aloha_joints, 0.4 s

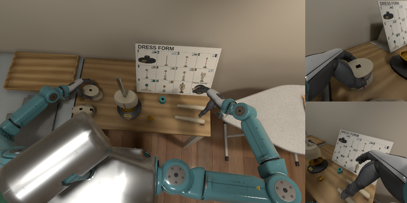R joints 87 100 -97 114 126 -38 -8, 377 -362 221, -10 56 -82, 98 18 0, 96, tips 15 -12 123, 24 106 124, 6 106 125. L joints 25 54 -43 101 70 -34 26, 463 200 63, -9 -57 -82, -99 16 0, 55, tips 15 -12 125, 24 -83 125, 7 -82 125. Torso joints 348. Base. Camera 70 -178 1095, 33 3 -95, 7 -100 -1
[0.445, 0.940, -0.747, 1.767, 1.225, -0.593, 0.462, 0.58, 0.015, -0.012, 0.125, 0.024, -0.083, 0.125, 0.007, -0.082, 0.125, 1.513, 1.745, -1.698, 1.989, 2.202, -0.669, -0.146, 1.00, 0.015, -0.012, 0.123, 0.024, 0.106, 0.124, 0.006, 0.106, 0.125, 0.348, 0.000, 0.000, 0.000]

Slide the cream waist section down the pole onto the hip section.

[0.524, 1.029, -0.666, 1.986, 1.178, -0.765, 0.699, 0.42, 0.017, -0.033, 0.121, 0.023, -0.071, 0.124, 0.006, -0.071, 0.123, 1.513, 1.745, -1.698, 1.989, 2.203, -0.669, -0.146, 1.00, 0.015, -0.012, 0.123, 0.024, 0.105, 0.124, 0.006, 0.107, 0.125, 0.349, 0.000, 0.000, 0.000]
